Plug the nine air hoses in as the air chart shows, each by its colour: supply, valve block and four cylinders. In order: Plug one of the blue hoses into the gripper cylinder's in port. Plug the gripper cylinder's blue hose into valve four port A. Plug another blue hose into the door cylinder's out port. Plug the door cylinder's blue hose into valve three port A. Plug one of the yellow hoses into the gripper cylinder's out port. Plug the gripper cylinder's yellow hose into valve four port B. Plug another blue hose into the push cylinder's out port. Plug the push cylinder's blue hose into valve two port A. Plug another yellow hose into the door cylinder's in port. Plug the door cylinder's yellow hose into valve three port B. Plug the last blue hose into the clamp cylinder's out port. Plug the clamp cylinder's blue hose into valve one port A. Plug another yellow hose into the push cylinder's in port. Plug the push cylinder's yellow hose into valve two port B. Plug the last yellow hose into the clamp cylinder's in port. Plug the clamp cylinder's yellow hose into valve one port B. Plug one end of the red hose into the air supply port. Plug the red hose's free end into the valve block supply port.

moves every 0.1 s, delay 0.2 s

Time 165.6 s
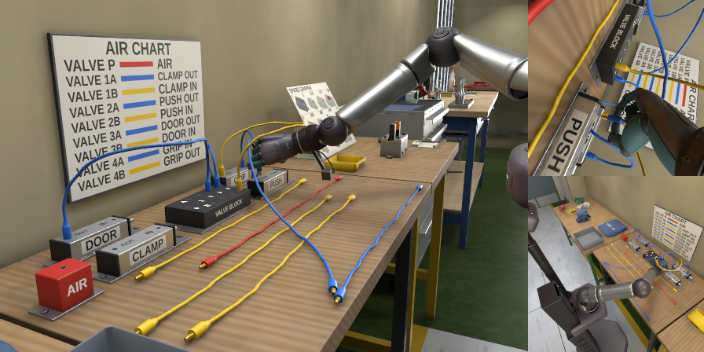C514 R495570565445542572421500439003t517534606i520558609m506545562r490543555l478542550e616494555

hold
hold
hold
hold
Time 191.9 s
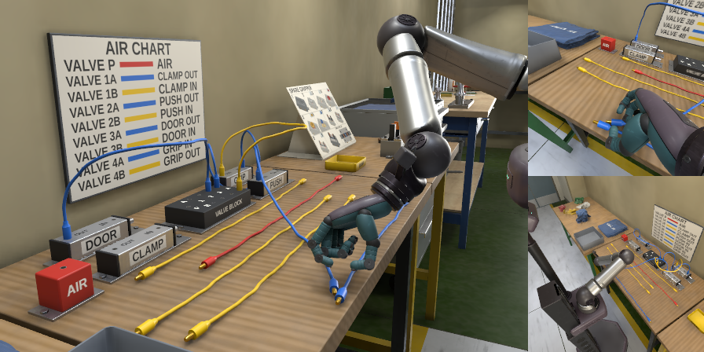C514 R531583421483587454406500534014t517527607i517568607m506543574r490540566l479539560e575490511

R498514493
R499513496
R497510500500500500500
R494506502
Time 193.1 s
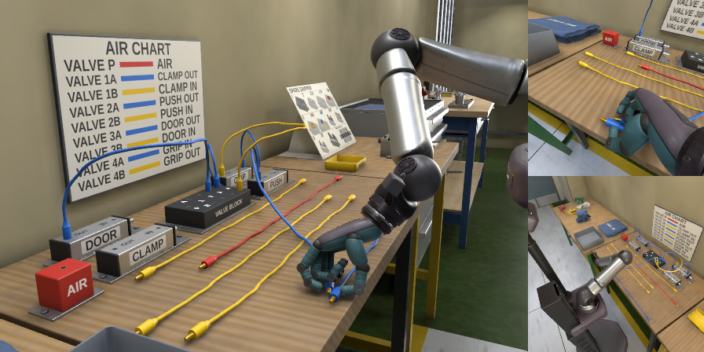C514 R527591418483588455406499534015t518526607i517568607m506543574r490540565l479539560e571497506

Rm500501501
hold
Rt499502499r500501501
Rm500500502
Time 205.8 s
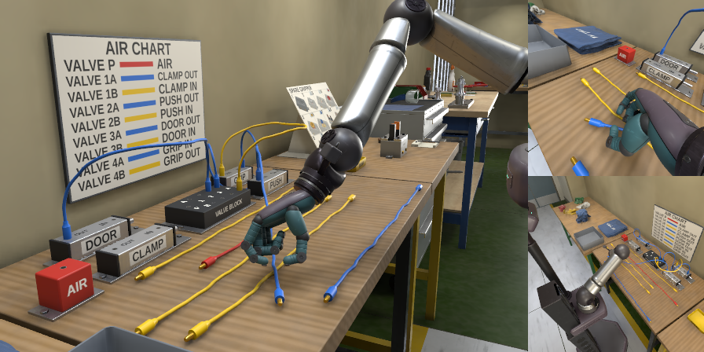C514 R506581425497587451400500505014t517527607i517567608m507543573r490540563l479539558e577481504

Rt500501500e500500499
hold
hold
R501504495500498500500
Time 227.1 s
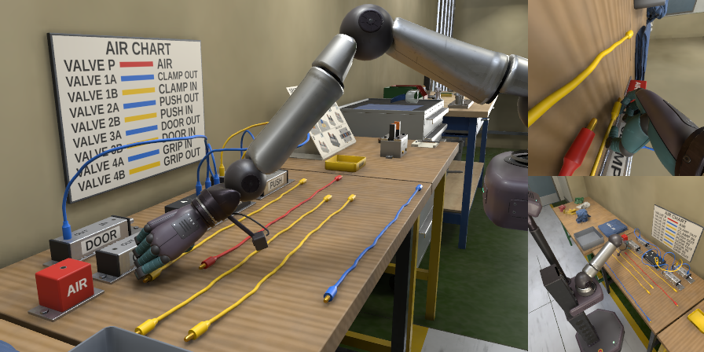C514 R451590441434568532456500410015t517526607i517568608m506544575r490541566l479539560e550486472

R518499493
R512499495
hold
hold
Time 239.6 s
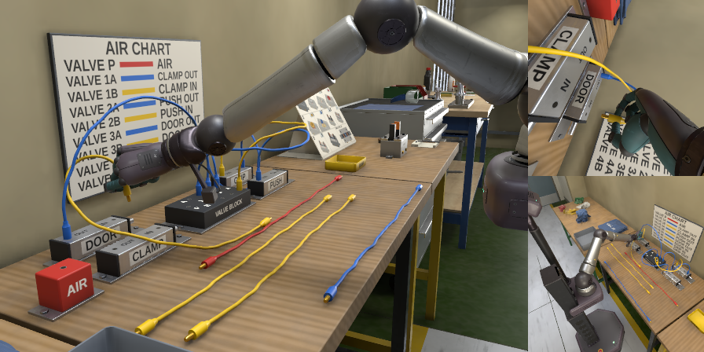C514 R427563479442548566424497435002t517534606i520558607m507545563r490543555l478542551e550486441

R490509506504498502500
R496503502t503513493i502487492
Rt503508496i501491495
Rt502506497i501493496
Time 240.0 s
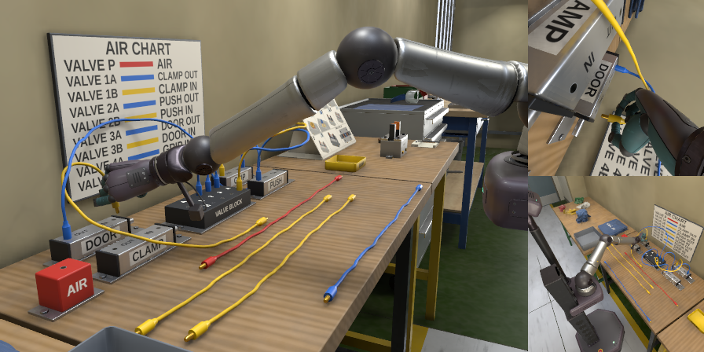C514 R420569484439542567426500432002t517534606i519558607m507545563r490543555l478542551e545500447

hold
hold
hold
hold
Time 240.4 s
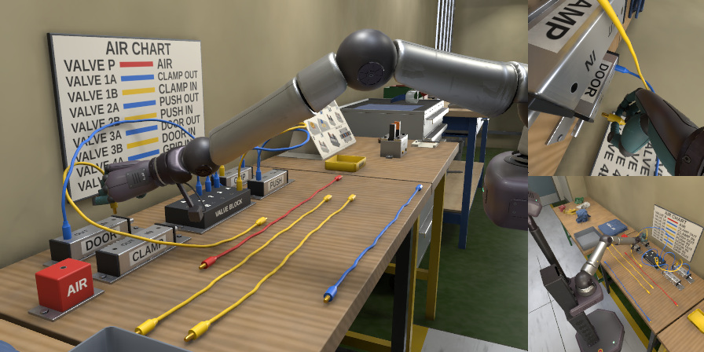C514 R420569484438542567427500432003t518534606i518558608m507545563r490543555l478542551e545500447

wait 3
R501501501
R500503501501500501500
R499505501502500501500
R499505500
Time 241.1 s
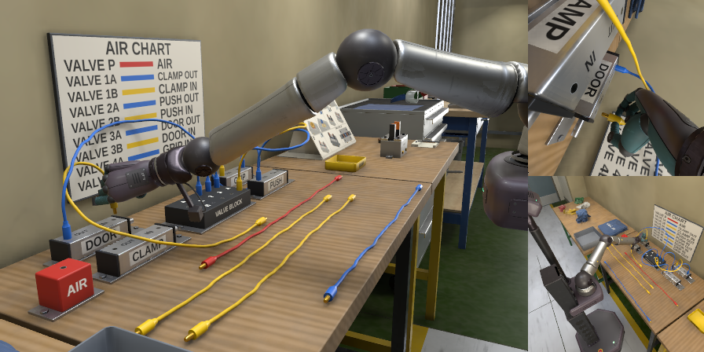C514 R420570484438542567427500432003t518534606i518558607m507545563r490543555l478542551e544501447

R500505500
R501504500
R501502500
R501501500
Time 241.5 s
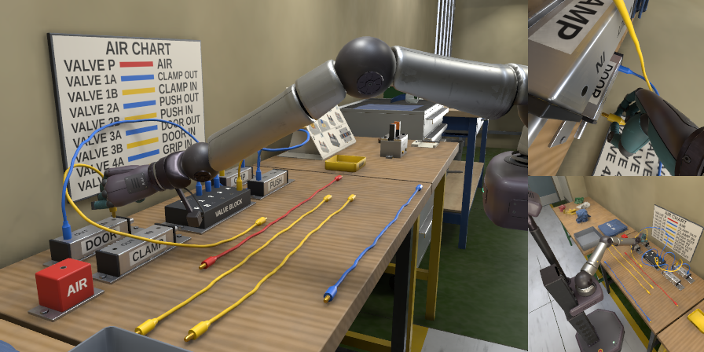C514 R419572485438540567427500432003t518534606i518558607m507545563r490543555l478542551e544504446

R502502501
R502502501
R502502501
R501504501
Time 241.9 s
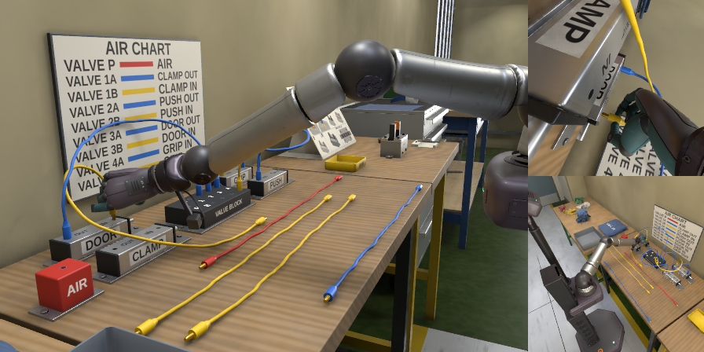C514 R419573484438540567427500432003t518534606i518558607m507545563r490543555l478542551e544505446

R501505501t501508496i502490495
R501499500t501510495i502489494
R502498501t502511494i502487493
hold
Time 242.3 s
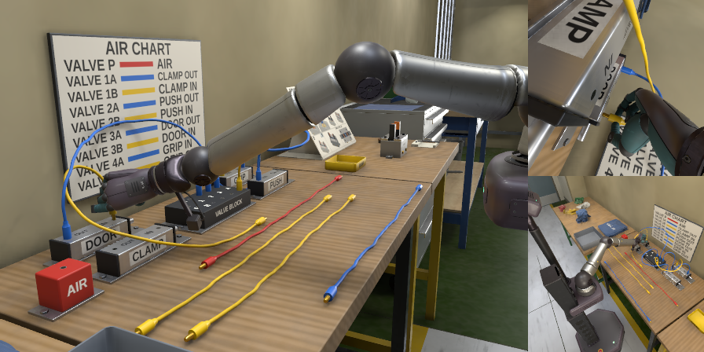C514 R419573485438540567427500432002t517534606i518558607m507545563r490543555l478542551e544506446

hold
Rt503512495i494490494
hold
Rt505511494
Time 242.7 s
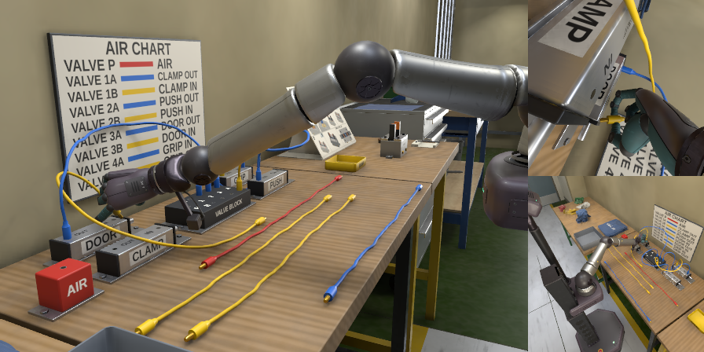C514 R419573485438540567427500432001t516534605i527555607m507545563r490543555l478542551e544505446

Rt504507497i498493496
Rt504507496i500493496
hold
Rt502507496
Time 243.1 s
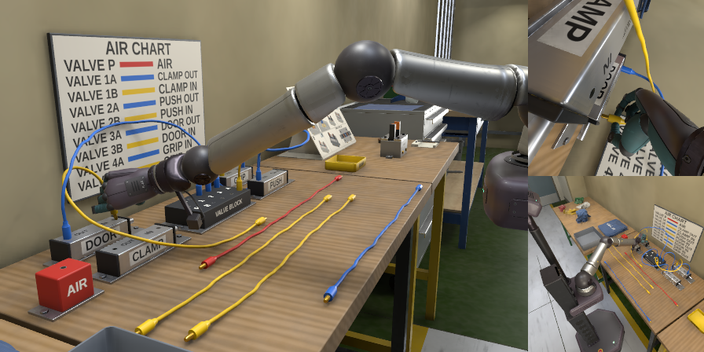C514 R419573485438540567427500432002t517534606i519558608m507545563r490543555l478542551e544505446

hold
R502498500
R502496500
R502493500
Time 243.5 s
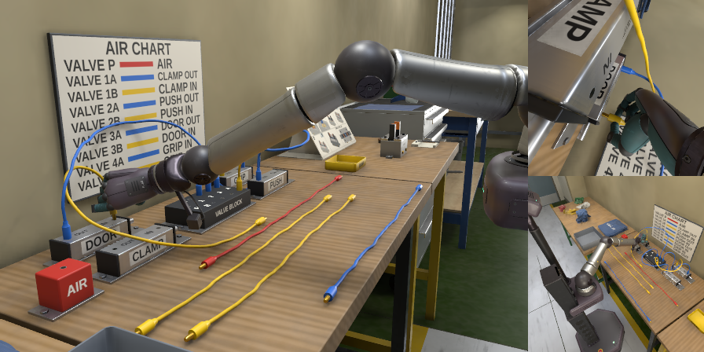C514 R419573485438540567427500432003t518534606i518558608m507545563r490543555l478542551e544505446

R502492500
R502493500
hold
hold
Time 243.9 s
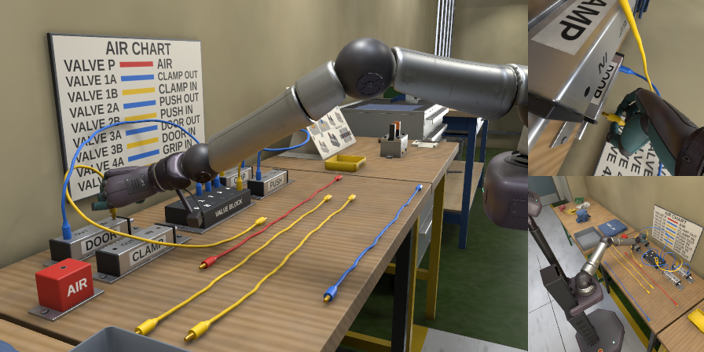C514 R419572485438540567427500432003t519534606i518558608m507545563r490543555l478542551e544504446

hold
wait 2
R502498500501500500500
R502499500504500499500
R502501500507500498500
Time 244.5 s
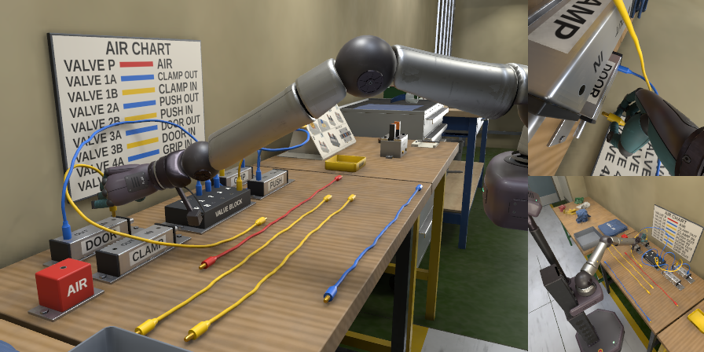C514 R419571485438540567427500432003t519534606i518558608m507545563r490543555l478542551e544503446

R502503500506500498500
R501503500t499507497
R501503501
hold
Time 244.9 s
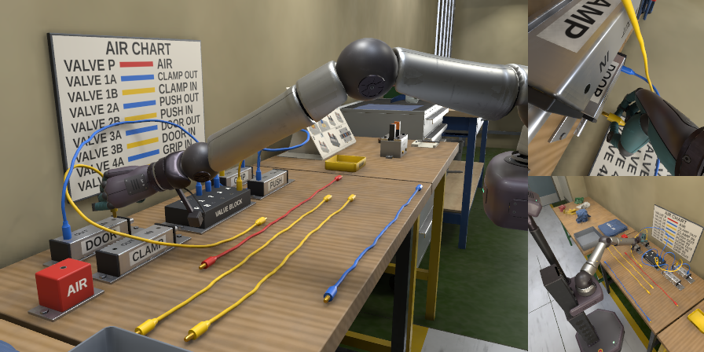C514 R419571484439537570427506432003t519534606i518558608m507545563r490543555l478542551e544504444

R502502501
R502501500
R502502500
R501502500
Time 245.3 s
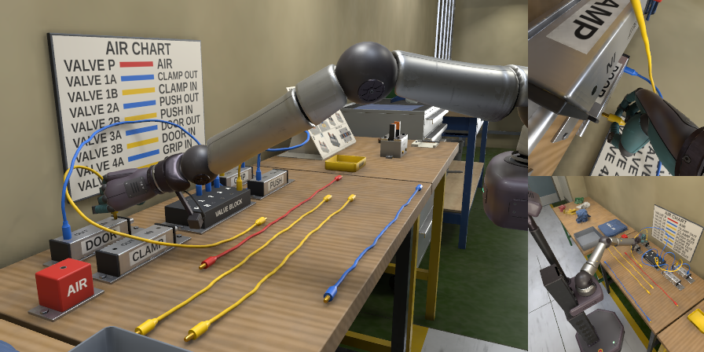C514 R419573485439537570427507432003t518533606i518558608m507545563r490543555l478542551e544506444

R501504500
R501506501t502509495i502491495
R501499501t503512494i502489494
Ri502488493
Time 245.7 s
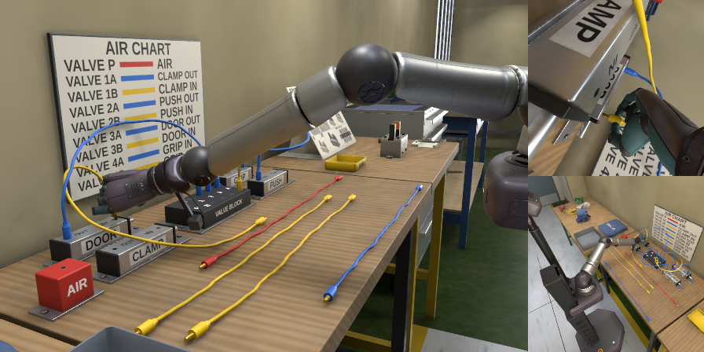C514 R419573484438537570427506432003t516534606i518558608m507545563r490543555l478542551e544507444

hold
Rt503512494
hold
hold
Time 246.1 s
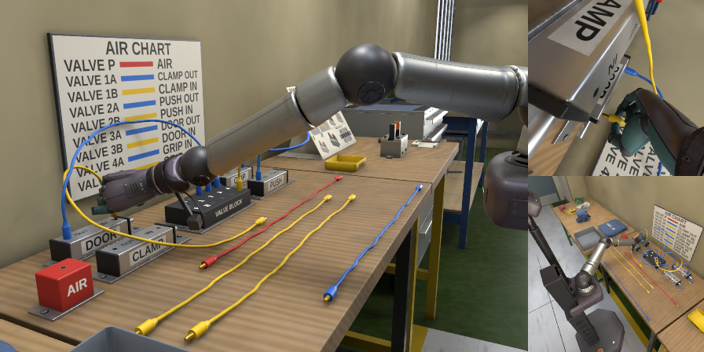C514 R419573485439537570427507432002t517534606i518558607m507545563r490543555l478542551e544506444

R502497500
R502495500t503514492i503486492
R502493500t503513493i503487492
R501493501t502509496i502491496
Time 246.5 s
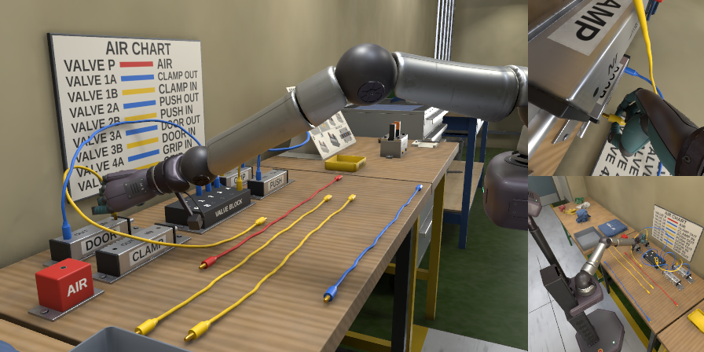C514 R419573485439537570427507432002t517534606i518558607m507545563r490543555l478542551e544506444

R502495501t501507497i502493497
R502497501
Ri501492496
R501498500
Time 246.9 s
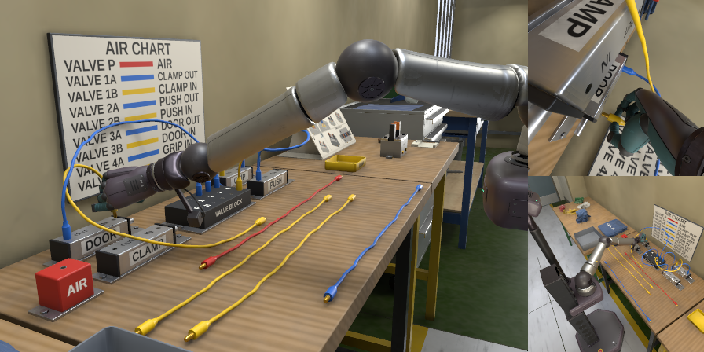C514 R419571485439537570427507432003t518534606i519558608m507545563r490543555l478542551e544504444

hold
hold
R500499501497501500500
R498500501495500501500
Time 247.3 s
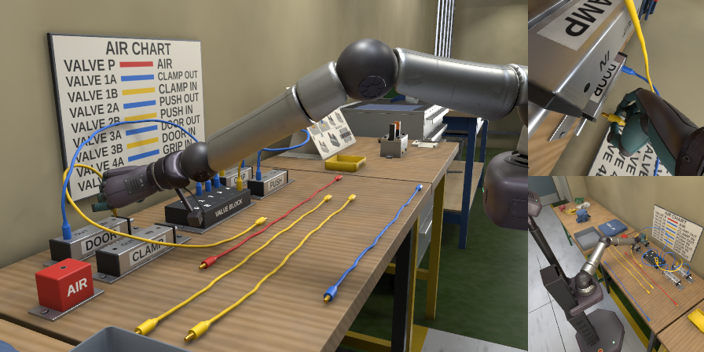C514 R419571485439537570427507432003t518534606i519558608m507545563r490543555l478542551e544504444

R498501502
R499502502
R501502500499500500500
R502502500
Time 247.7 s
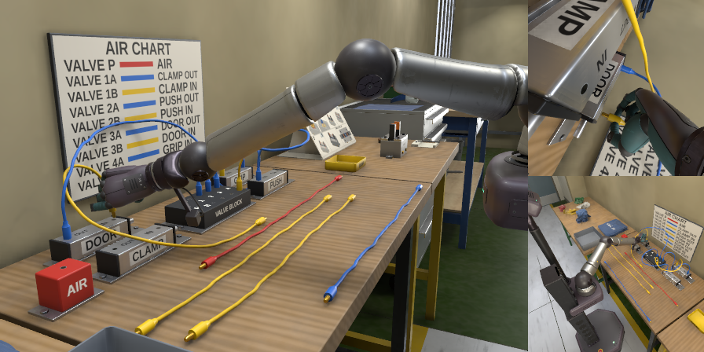C514 R418572485439539569427504432003t518534606i519558608m507545563r490543555l478542551e544504447

R502502500
R502502500
R501502500
R501502500
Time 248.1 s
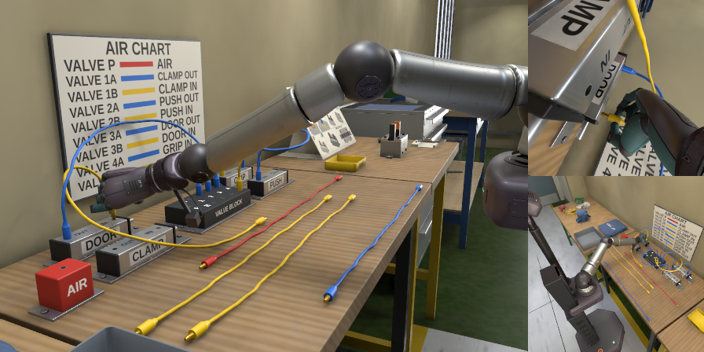C514 R418573485439540568427503432003t518534606i519558608m507545563r490543555l478542551e544505447

R502503500
R502504501
R502505500t501508496i501492495
R502506501t501510495i501490494
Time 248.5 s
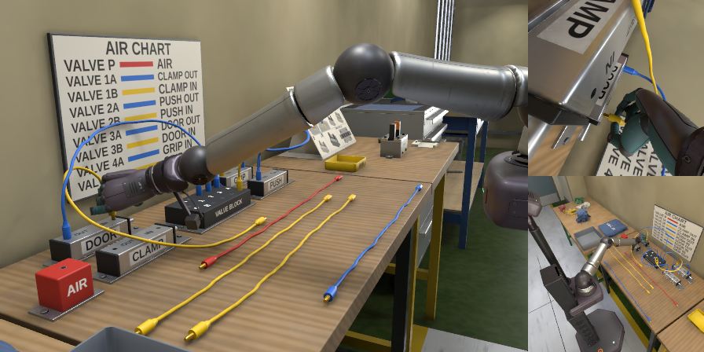C514 R418574485439540568427503432003t518534606i519558608m507545563r490543555l478542551e543506447

R502498501t502512494i502488493
hold
hold
hold
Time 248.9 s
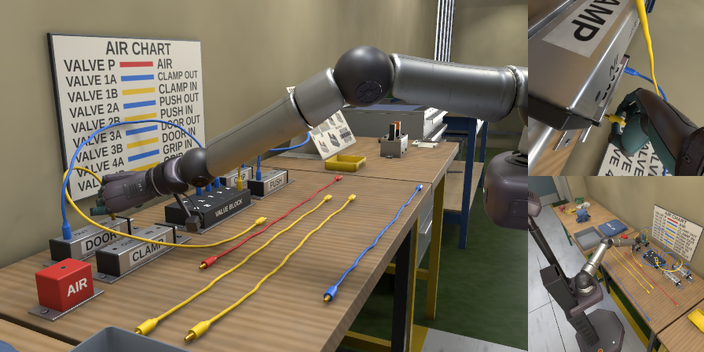C514 R418574485438540568427503432002t516534606i518558608m507545563r490543555l478542551e543507447

hold
hold
R504502501t502509496i502490495
R505506501t502511494i503488493
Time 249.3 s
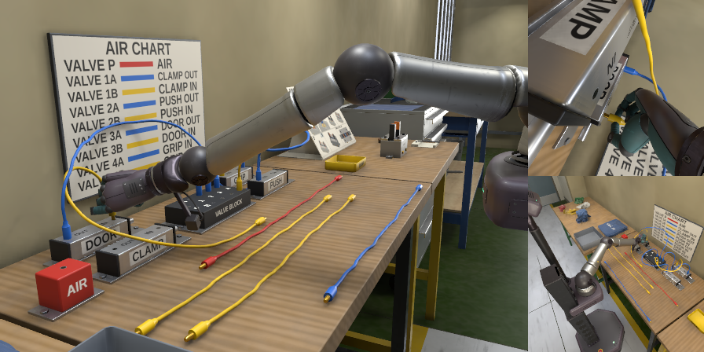C514 R418574485439540568427503432002t517534606i518558608m507545563r490543555l478542551e543506447

R506509502t502513493i503487492
R506512503t502516491i500484489
R506514505t503517491i499481487
R504512504t505520489i504479485
